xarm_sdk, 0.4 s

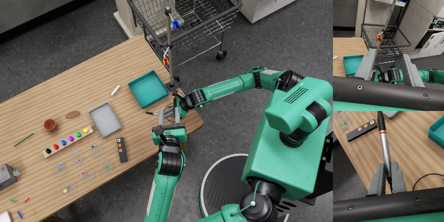R 576 -108 145, 65 42 -64, 40 -90 -18, 11. L 471 62 615, 38 -89 -26, -89 -43 16, 44. Camera 268 471 1628, 19 -37 -91, -92 -38 -4
right.set_servo_cartesian([575.9, -108.4, 145.3, -164.5, -48.6, 12.3])
right.set_gripper_position(83)
left.set_servo_cartesian([470.8, 62.0, 615.2, 148.9, -72.2, -34.6])
left.set_gripper_position(344)

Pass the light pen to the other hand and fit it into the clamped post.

right.set_servo_cartesian([566.1, -111.0, 212.8, -143.8, -61.4, -0.2])
right.set_gripper_position(0)
left.set_servo_cartesian([489.2, 24.7, 593.4, 157.5, -66.2, -47.7])
